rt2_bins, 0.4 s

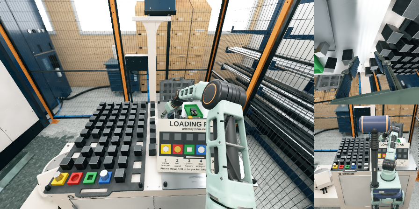R 762 25 119, 46 23 -85, -45 89 0, 53. Base. Camera 9 131 706, 84 -4 -54, -5 -100 0

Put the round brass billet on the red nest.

0 143 52 136 133 119 139 158 128 128 128
